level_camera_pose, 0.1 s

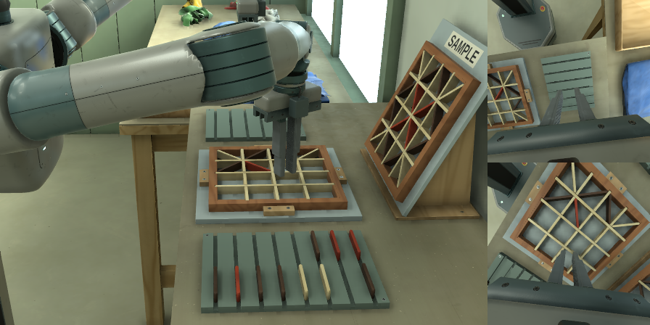R 86 543 1110, 0 100 0, 84 0 55, 18. L 9 446 1500, 0 100 0, -4 0 100, 30. Camera 602, 0 43 90, 100 0 0
R521636527500600500584500555018 L502611625500600500496500600030

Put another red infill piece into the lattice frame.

R529636514500600500591500542018 L502612625
